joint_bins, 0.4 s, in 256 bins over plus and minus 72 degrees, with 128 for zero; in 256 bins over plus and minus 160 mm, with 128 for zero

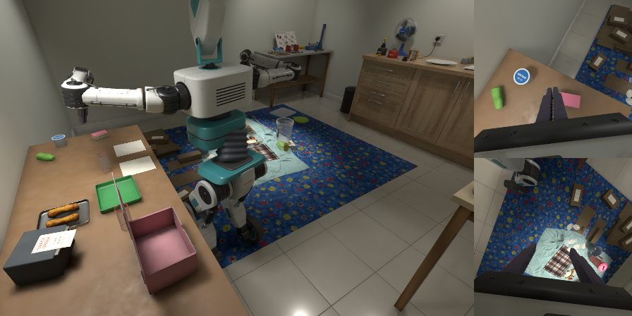R joints 100 102 -85 128 -89 96 -71, 314 -446 112, 15 -5 -99, 98 12 15, 87. L joints 109 64 -107 88 -99 75 -133, 570 455 114, 35 16 -92, 38 -93 -2, 4. Torso joints 278. Base. Camera -820 695 622, 61 -59 -53, -69 -72 1

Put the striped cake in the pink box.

128 128 128 128 128 128 128 173 123 125 128 107 122 125 136 87 128 128 128 128
